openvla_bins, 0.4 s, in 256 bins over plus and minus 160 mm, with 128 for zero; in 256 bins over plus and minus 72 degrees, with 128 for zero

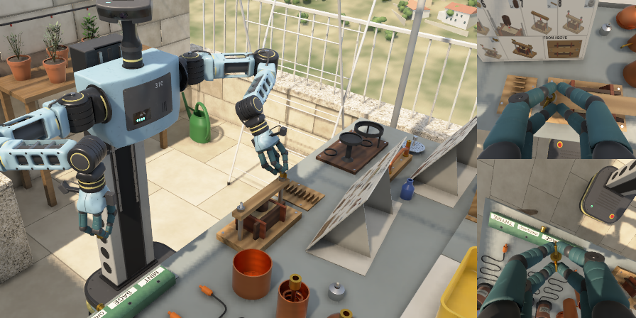R -342 176 1154, -3 85 53, 26 -50 82, 0, tips 18 -7 130, 19 6 130, -19 6 130, -19 -7 130. L 134 31 1516, 45 87 17, -55 43 -72, 0, tips 18 8 131, 19 -7 131, -19 -6 131, -19 7 131. Base. Camera 1008, 3 -85 -53

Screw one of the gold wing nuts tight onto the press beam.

128 127 128 128 128 128 0 128 128 128 128 128 128 128 128 128 128 128 128 160 128 130 128 128 128 0 128 123 126 128 136 124 128 137 124 128 119 124 128 128 128
